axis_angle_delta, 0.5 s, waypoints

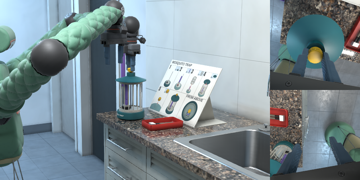R 553 -325 318, 0 0 -100, -89 -46 0, 60. L 698 -72 249, 0 0 -100, 25 -97 0, 29. Base. Camera 127 -2059 524, 28 94 -18, 96 -29 0

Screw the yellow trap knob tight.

right position: 0.0 0.0 0.0
left position: 0.1 0.0 -0.2; rotation: -0.01 0.00 -1.00 67.9; gripper: 0.0
base: 0.0 0.0 0.0
